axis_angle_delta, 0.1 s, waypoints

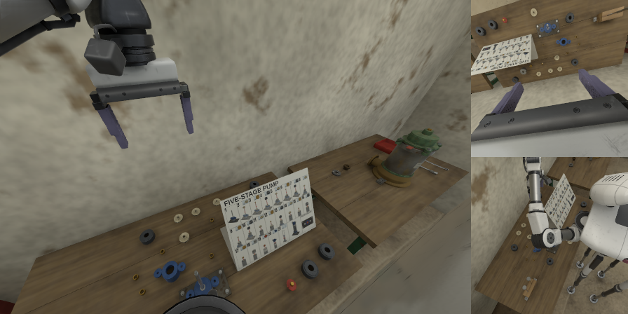R 555 -23 584, 0 0 -100, 0 100 0, 110. Base. Camera 248 -38 734, 71 -35 -61, -44 -90 0

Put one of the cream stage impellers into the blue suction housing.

position: 1.3 0.5 -5.0; rotation: -0.02 0.58 0.81 8.1
base: 0.1 0.0 0.0
